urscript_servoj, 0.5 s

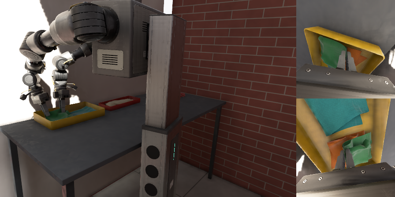R joints 81 -2 -120 58 -57 23 80, 537 -26 51, -22 17 -96, -94 24 25, 6. L joints 79 -6 -125 38 -64 37 38, 559 64 49, -30 -14 -94, 93 -24 -26, 5. Torso joints 805. Base. Camera -419 820 448, 41 -88 -25, -90 -43 4
servoj([1.4147, -0.0314, -2.0857, 1.0039, -0.9938, 0.4000, 1.3903]) # right
rq_move(241) # right
servoj([1.3781, -0.1119, -2.1822, 0.6666, -1.1184, 0.6427, 0.6612]) # left
rq_move(244) # left
set_torso([0.805])
set_base([0.000, 0.000, 0.0000])

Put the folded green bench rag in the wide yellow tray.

servoj([1.4074, -0.0469, -2.1017, 0.9571, -0.9916, 0.4248, 1.3684]) # right
rq_move(238) # right
servoj([1.3656, -0.1507, -2.2446, 0.5877, -1.1006, 0.7099, 0.6485]) # left
rq_move(240) # left
set_base([0.000, 0.000, 0.0004])
